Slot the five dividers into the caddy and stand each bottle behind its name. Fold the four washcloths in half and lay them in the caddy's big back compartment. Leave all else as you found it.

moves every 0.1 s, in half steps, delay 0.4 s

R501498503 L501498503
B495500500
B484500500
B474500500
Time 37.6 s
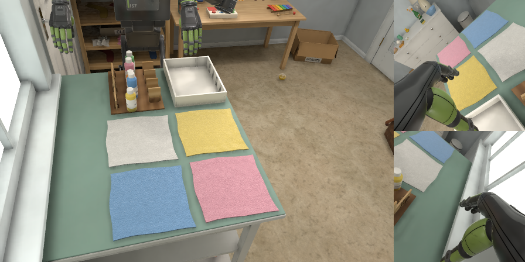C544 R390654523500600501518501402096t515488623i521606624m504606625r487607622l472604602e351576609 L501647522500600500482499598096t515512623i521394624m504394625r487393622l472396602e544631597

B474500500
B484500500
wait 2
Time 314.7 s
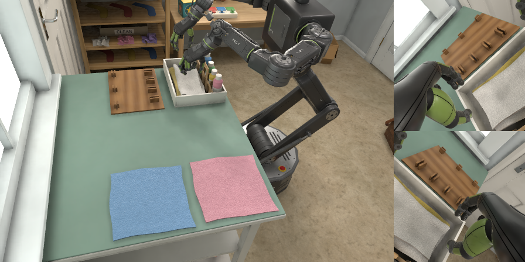C544 R499681576503600501409503459047t515516624i524578625m506578625r490540566l479539559e533643662 L511681526503600500600497507047t515484624i524422626m507422625r490459565l478461560e581635466

B500549500
B499554500
B499558499
B499561499
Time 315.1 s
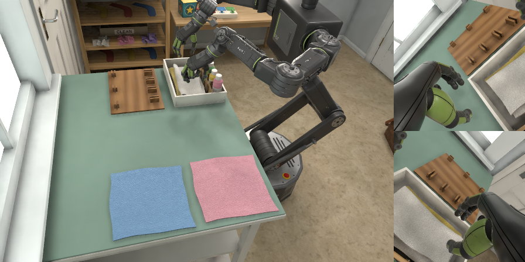C544 R503681561503600501409503460047t515516624i524578625m506578625r490540566l479539559e536643648 L515681511503600501600497507047t515484624i524422626m507422625r490459565l478461560e585635453

B499564500
B499566500
B500567499
B500568499
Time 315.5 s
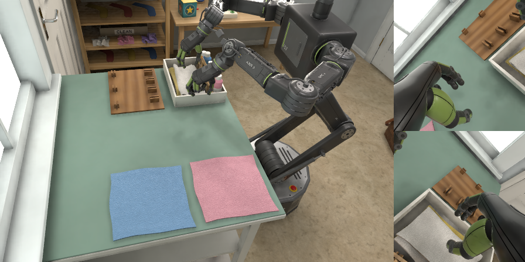C544 R510681535503600501409503460047t515516624i524578625m506578625r490540566l479539559e544643620 L522681485503600501600497506047t515484624i524422626m507422625r490459565l478461560e592635424

B499569499
B499568499
B499567499
B499565499
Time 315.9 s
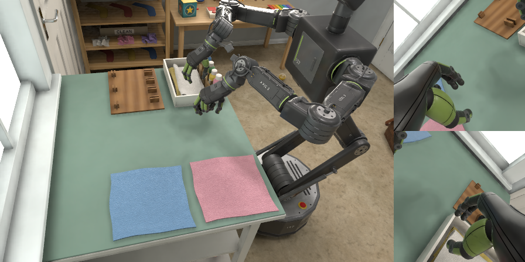C544 R516681510503600501408503460047t515516624i524578625m506578625r490540566l479539559e549643599 L528681460503600501600497506047t515484624i524422626m507422625r490459565l478461560e597635403

B499562499
B500559500
B500555500
B499550499
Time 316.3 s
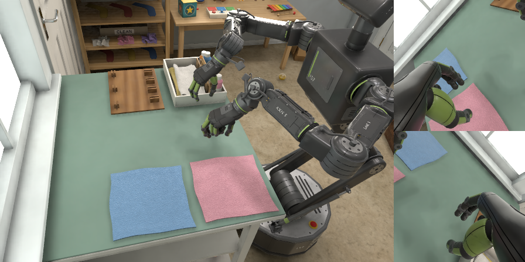C544 R524681482503600501408503460047t515516624i524578625m506578625r490540566l479539559e557643571 L535681432503600501600497506047t515484624i524422626m507422625r490459565l478461560e604635375

B499546499
B500541500
B500534500
B499528500
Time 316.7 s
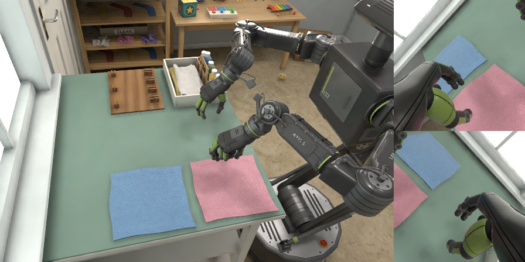C544 R529681458503600501408503460047t515516624i524578625m506578625r490540566l479539559e563643546 L541681407503600501600497506047t515484624i524422626m507422625r490459565l478461560e610635349

B499522500
B500515500
B500508499
hold
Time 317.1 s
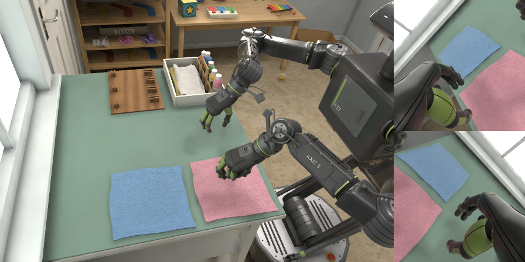C544 R533680441503600501408503460047t515516624i524578625m506578625r490540566l479539559e567643528 L545681391503600501600497506047t515484624i524422626m507422625r490459565l478461560e614635332

hold
hold
hold
hold
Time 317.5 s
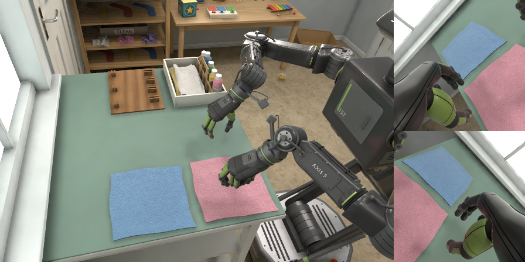C544 R535681436503600501408503461047t515516624i524578625m506578625r490540566l479539559e569643522 L546681386503600501600497506047t515484624i524422626m507422625r490459565l478461560e615635325

R507504498t500499500 L507504498
R511512498i500501500m500501500 L511510500t500501500i500499500m500499500
R520524499499500502500 L520522499499500502500
R529532496499500504500t500499500i500501500 L527534495499500504500m500499500
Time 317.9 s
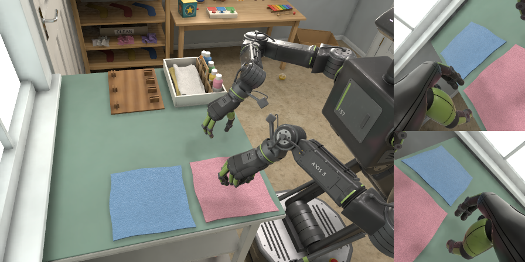C544 R535681437503600501408503461047t515516624i524578625m506578625r490540566l479539559e569643522 L546681386503600501600497506047t515484624i524422626m507422625r490459565l478461560e615635325

R536544494499500504500t500499500m500501500 L536546494499500504500t500501500i500499500
R539548493499500504500 L539550493499500504500
R534550493499498504500 L534550493499498504500
R528548493 L529546496
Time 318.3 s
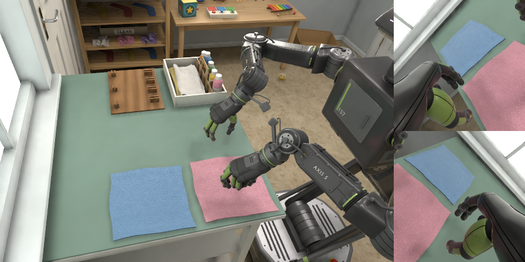C544 R538685436502600501408502461048t515516624i524578625m506579625r490540566l479539559e570644522 L549684386502600500600498506048t515485624i524422626m507421625r490459565l478461560e616636324

R518542496499500502500 L517542495499500502500
R508536496 L506536496
R499532497e501512496 L499532497e500512500
R492528499e501508496 L492528497e494508504
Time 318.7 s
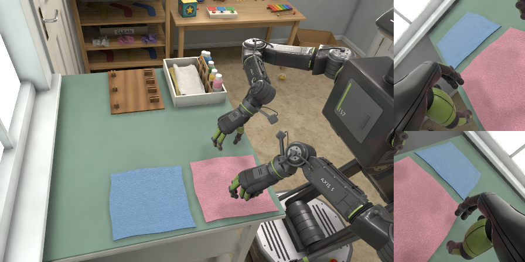C544 R545696434499600500408499460049t515515624i524579625m506579625r490540566l479539559e571652522 L557696384499600500600501506049t515485624i524421626m507421625r490459565l478461560e622644320

R490526498e501512496 L492526499
R494522500e501510496 L494522500
R496514501 L496514499
R498508499 L498508499
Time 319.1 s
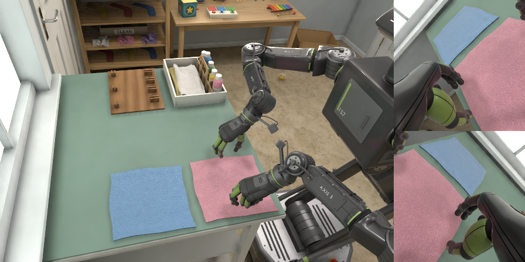C544 R546703434499600499408499460049t515515624i524579625m506579625r490540566l479539559e571655522 L557703384499600499600501506049t515485624i524421626m507421625r490459565l478461560e623646320

hold
hold
hold
R499502502 L500502500
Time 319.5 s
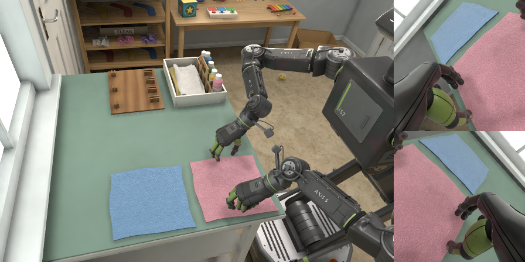C544 R544708434499600499408499460049t515515624i524579625m506579625r490540566l479539559e571657521 L555708383499600500600501506049t515485624i524421626m507421625r490459565l478461560e622648321

R499508502 L500508500
R497514501 L500514500
R498518499 L498518499
R498516499 L498516499
R498512499 L500514500
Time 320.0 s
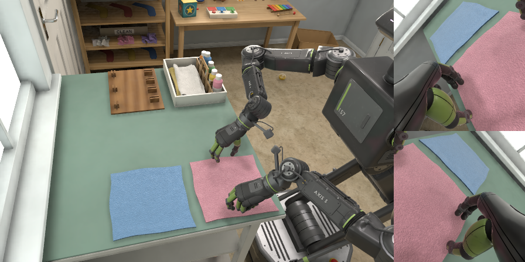C544 R544709433499600499408499460049t515515624i524579625m506579625r490540566l479539559e571657521 L555709383499600499600501506049t515485624i524421626m507421625r490459565l478461560e622649321

R500510500 L502510501
R502508501 L502506501
R502504501 L502504501
R502504501 L502504501
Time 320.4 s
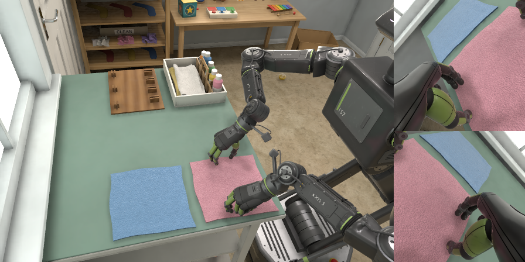C544 R543713433499600499408499460049t515515624i524579625m506579625r490540566l479539559e572659521 L554713383499600500600501506049t515485624i524421626m507421625r490459565l478461560e622651321

R502504501 L502504501
R502504501
Rt501499500 L500502500
Lt501501500
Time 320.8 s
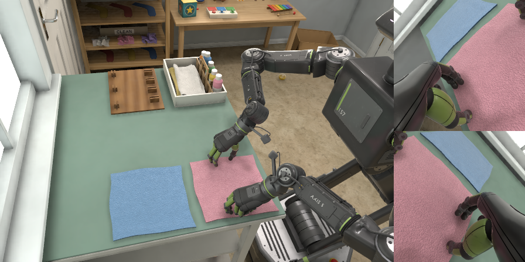C544 R543714433499600499408499460049t515515624i524579625m506579625r490540566l479539559e572660521 L554714383499600500600501506049t515485624i524421626m507421625r490459565l478461560e622652321

L502502501m500499500
L502502501
Rt501500501m500499500 Lt501499500
hold
Li500501500m499500500
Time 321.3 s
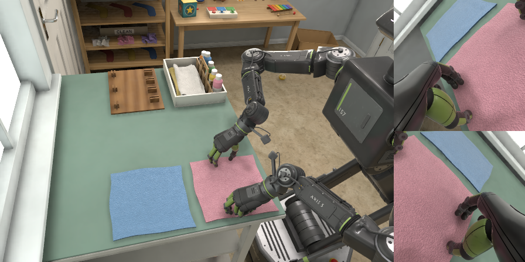C544 R543715433499600499408499460050t514514624i524579625m506579625r490540566l479539559e572661520 L554715383499600500600501506050t515486624i524421625m507421625r490459565l478461560e622652322

Rt501507499i500496500m500497499r500500499l500500499 Lt501493500i500504500m500503500l501500499
Rt501514498i499493500m500494499r500500497l500500497 Lt501487499i500507499m500506499r500500497l501500497
Rt502517497i499492499m500492498 Lt502482498i499509499m500508499
Rt501517497i499492499m500492499r500500497 Lt502481497i499509499m500509498r500500497
Rt501510498r500500497l501501498 Li499507499m500507499r500500497l501500498
Rt500502500i500497500l501501498 Lt500495499l501500498
Rt500498501r500500497l501501498 Lt499500501i500503500m500502501r500500497l500500498
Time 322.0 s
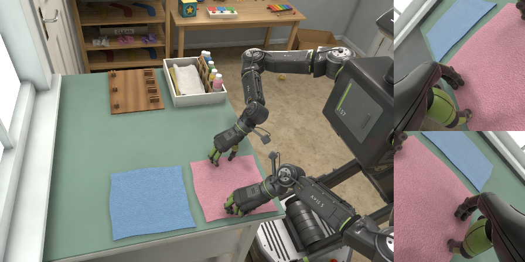C544 R543715433499600499408499460035t515523624i523573625m506574624r490540564l479539557e572661520 L554715383499600500600501506038t515479624i524426625m506426624r490459563l479461557e622653322

Rt500497501m500499500r500500499l500500499 Lt499502501m500500501r500500499
Rt499494501i501501500m500501501r500500502l500499501 Lt499506502i501499501m500497501r500500502l500500501
Rt499491502i501503501m500503502r500499503l500498503 Lt499510502i501496501m500495501r500501503l500501503
Rt499490502m500504501r500500502 Lt499511502m500495501r500500506
Rt500490502i500503501m500504501r500500502l500499503 Lt499510501i500495500r500499504
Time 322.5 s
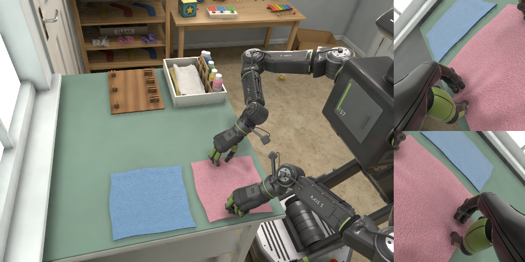C544 R543715433499600499408498460023t516531622i523570625m506569624r490540560l479540554e572661520 L554715383499600500600502506022t516468623i523431625m506433624r490460560l479461555e622653322

Rt500490501i500503500r500500502 Lt499509500m500497500r500500502l500500502
Rt500490501i500503500m500503501 Lt499508500i500496500r500500501
Rt500490501i500503500r500500502l500501501 Lt499507500
Rt500493501i500500501m500501500r500501501 Lt500498500i500501500m500501500
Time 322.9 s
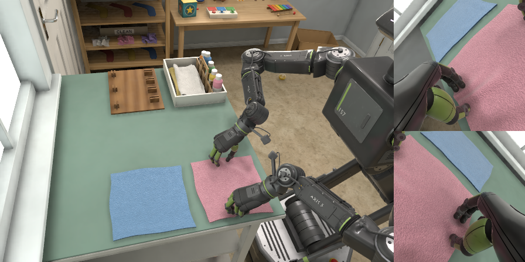C544 R543715433499600499408498460031t515526624i524571625m506572625r490540563l479538557e572661520 L554715383498600500600502506032t516476624i524429625m506428625r490460565l479462557e622653322

Rt500501500i500499500m500499500 Lt500491499i500504499m500504499r500499498l500499499
Rt500507499i500496499m500496499r500501498l500500499 Lt501483497i499507499m500507498r500500497l501499498
Rt501511498i500494498m500495498r500500497l501500497 Lt502479495i499509498m500509497l501499497
Rt501516497i499492499m500492498 Lt502480494i499510498m500509498r500500497
Rt502519496i499492499m500492498r500500497l501501497 Lt501489497r500500497l500500498
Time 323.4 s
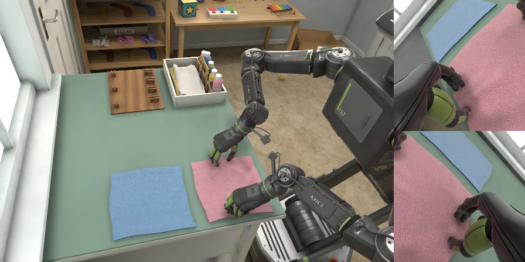C544 R543715433499600499408498460037t515522624i524573626m506573625r490540566l478539559e572661520 L554715383499600500600502506037t515479624i524427625m506427625r490460566l479461559e622653322

R499500502t502521494i499490498m499491498r500500497 Lt500496499l500500498
Rt501514496i499491498m500492498l500500498 Lt500499501i500504500m500502501r499500497l500500498
Rt500505499i499494499m500495500r500500497l500500498 Lt500501501m500501501l500499498
Rt499499501i500497500l500500498 Lr500499497l500499498
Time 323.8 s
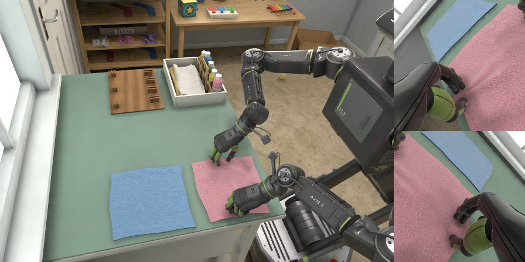C544 R543715433499600499408499460025t515528623i524568624m506568624r490540563l479539557e572661520 L554715383499600500600501506010t517460620i523434624m506436622r491460563l479460556e622653322

Rt499497502r500501497l500501498 Li500504500m500502500l500499498
Rt499496502m500499500l500501498 Lt499500501r500499498l500499498
Rt499498501m500498500r499501498 Lt500497500i499505499m500503499r500499499
Ri500498500r499501499l500501499 Lt500491497i499508498m499505498
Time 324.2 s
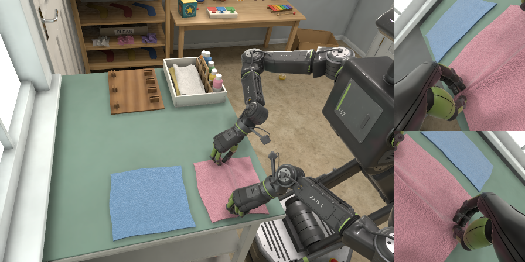C544 R543715433499600499408499460002t517544620i523562624m506561623r491540560l479540554e572661521 L554715383499600500600501506008t516459621i523436624m506438623r490460560l479460554e622653322

Rt500501500i500498500m500497500 Lt501488496i499509498m499507498r499499499
Rt501507498i499495499m499494498r500502500 Lt501486494i499511497m499508497r499499499
Rt501511496i499493498m499493497 Lt502485494i498511497m500509497
Rt501515493i499490497m499490496r500501499 Lt502483492i498512496m500510496r500499499
Rt502517493 Lt502482492m500511496
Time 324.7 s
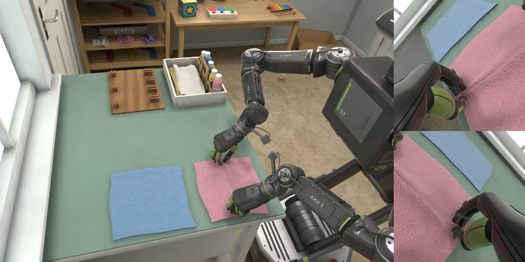C544 R543715433499600499408498460004t516541621i523560624m506560624r490541557l478541551e572661521 L554715383498600500600502506005t516459621i523438624m506440623r490458557l478458551e622653322

Rt502518492i498489496m500490496 Li498512496
Ri498488496
Rt502519491m499489495 Lt502481492i498513496m499512495
hold
Ri498487495 Lt502481491
Rt502520491 Lt502480491i498514495m500513495
hold
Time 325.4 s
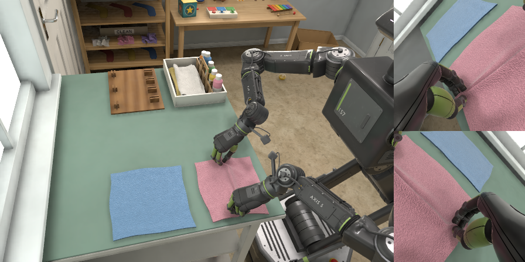C544 R543715433499600499408498460000t516542622i524559625m506557624r490543556l478542551e572661521 L554715383498600500600502506003t516458622i524440625m506441624r490457556l478458551e622653322

hold
Rm500489495 Lm499513494
Lt501479490
hold
Ri497486495
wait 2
R502498501t502521490 L504500501
L504498501
R501496503 L504496501
R501494503
R502494501 L502494501
R502490501m498489495 L502490501
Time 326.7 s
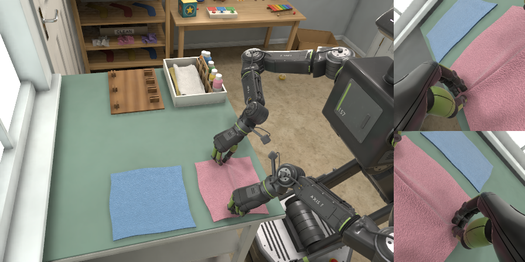C544 R543715433499600499408498460000t517542622i524559625m507556624r490543556l478542551e572661520 L554715383498600500600502506002t517458622i524440625m506441625r490457556l478458551e622653322

R502488501 L500488500
R501484503 L501484498
R501482503 L503482499
R500480500 L502480501
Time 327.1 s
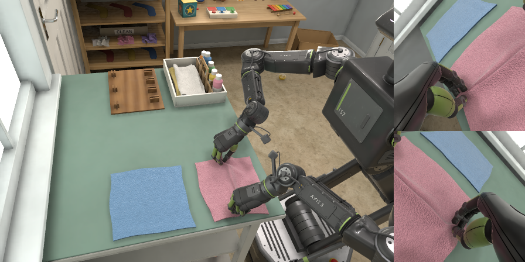C544 R543714433499600499408499460000t517542622i523559625m507556624r490543556l478542551e572660521 L554714383499600500600501506002t517458622i524441625m506441625r490457556l478458551e622652321

R502482501 L502482501
R502482501 L500482500
R501482503 L502482501
R501482503 L502480501e499482497
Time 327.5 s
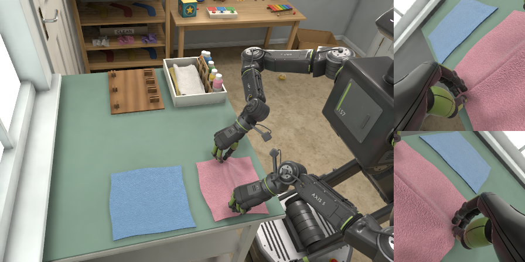C544 R543711433499600499408498460000t516542622i523559625m505555624r490543556l478542551e572659521 L554711383499600500600501506002t517458622i524441625m506441625r490457556l478458551e622651321

R502482501 L502482501e499482497
R502486501 L502486501e497492501
R502490501 L503490499
hold
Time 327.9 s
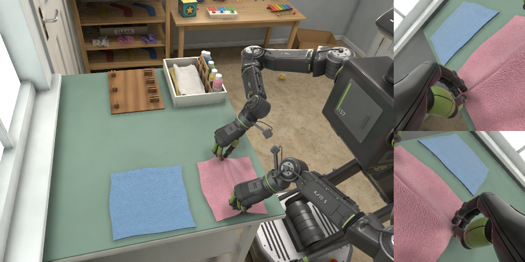C544 R543708433499600499408499460000t516542622i523559625m505555624r490543556l478542551e571658521 L554708383499600500600501506002t517458622i524441625m506441625r490457556l478458551e622650321

hold
L502498501
hold
R502496501 L502496501
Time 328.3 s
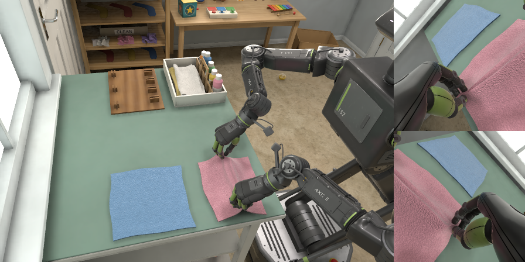C544 R543705433499600499408498460000t516542622i523559625m505555624r490543556l478542551e571656521 L554705383499600500600501506002t517458622i524441625m506441625r490457556l478458551e622647321

R502494501 L502494501
R502488501 L502488501
R501482503e497486497 L502480501
R499474502e496482499 L500474500
R499468502e496480499 L500468500
R502464501 L500464500
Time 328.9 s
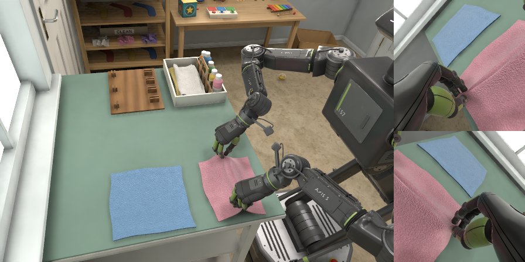C544 R543705433499600499408499460000t516542622i523559625m505555624r490543556l478542551e571656521 L554705383499600499600501506002t517458622i524441625m506441625r490457556l478458551e622647321

R502462501 L502462501
R502462501 L502460501
R499460502 L502460501
R500462500 L500462500
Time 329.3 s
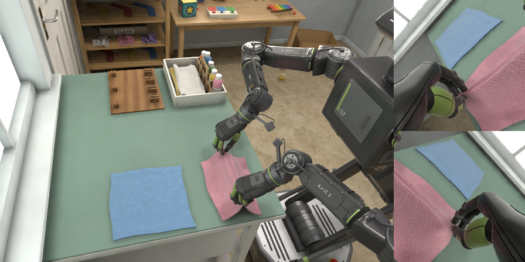C544 R542699433499600499408498460000t516542622i523559625m505555624r490543556l478542551e570653521 L554699383499600500600501506002t517458622i524441625m506441625r490457556l478458551e622644320

R500462500 L500462500
R500460500 L500460500
R499460502 L500460500
R497458501 L498458499
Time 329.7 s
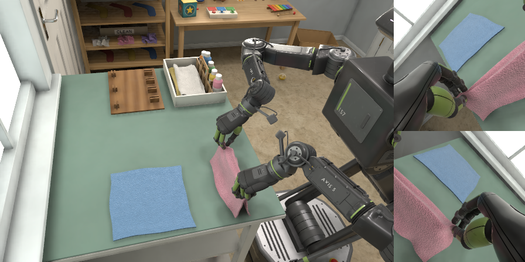C544 R542690433499600499408498460000t516542622i523559625m505555624r490543556l478542551e569648520 L554690383499600499600501506002t517458622i524441625m506441625r490457556l478458551e622640320

R496458501 L496456499
R496456501 L498456499
R497456501 L497456501e499474502
R498456499e496472494 L496458499
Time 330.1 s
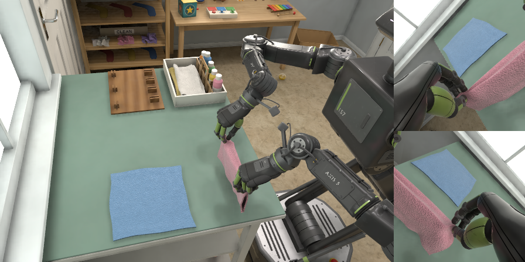C544 R542682433499600499408498460000t516542622i523559625m505555624r490543556l478542551e569644520 L553682383499600499600501506002t517458622i524441625m506441625r490457556l478458551e622636320

R498456499 L496456499
R496458501 L496456499
R496462501 L498462499
R498466499 L498464499502500501500
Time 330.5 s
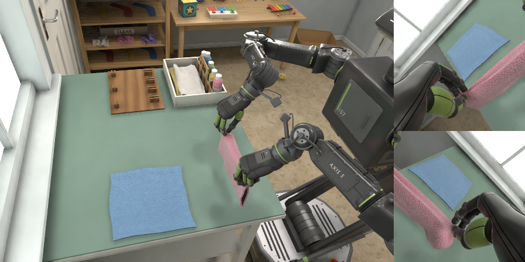C544 R541674433499600499408499460000t516542622i523559625m505555624r490543556l478542551e568641519 L552674383499600499600501506002t517458622i524441625m506441625r490457556l478458551e621633321

R500474500 L500476500
R499484502 L500484500
hold
hold
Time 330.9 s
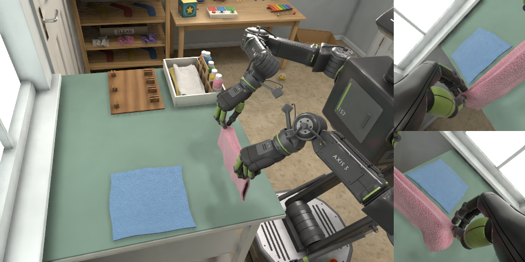C544 R540666432499600499408499460000t516542622i523559625m505555624r490543556l478542551e568636518 L551666382499600499600501506002t517458622i524441625m506441625r490457556l478458551e621628322

hold
hold
R504498501
hold
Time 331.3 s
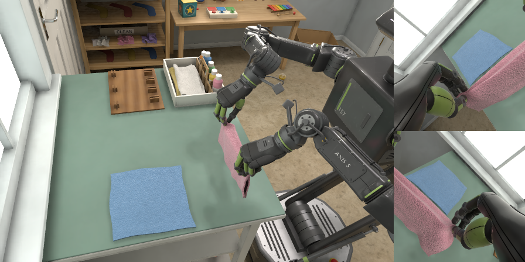C544 R539663432499600499408499460000t516542622i523559625m505555624r490543556l478542551e568634517 L551663382499600500600501506002t517458622i524441625m506441625r490457556l478458551e621627322

hold
hold
hold
hold
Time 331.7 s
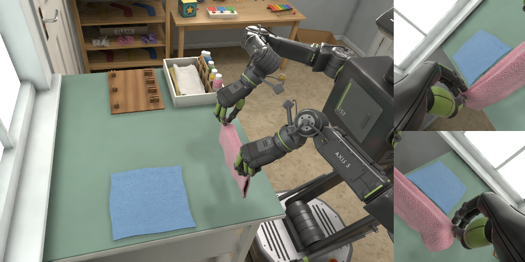C544 R539663432499600499408499460000t516542622i523559625m505555624r490543556l478542551e568634517 L551663382499600500600501506002t517458622i524441625m506441625r490457556l478458551e621627322

hold
hold
hold
hold
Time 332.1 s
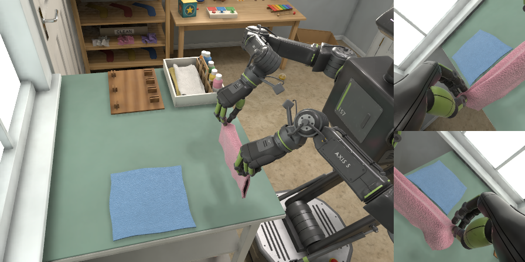C544 R539663432499600499408499460000t516542622i523559625m505555624r490543556l478542551e568634517 L551663382499600500600501506002t517458622i524441625m506441625r490457556l478458551e621627322

hold
hold
hold
hold
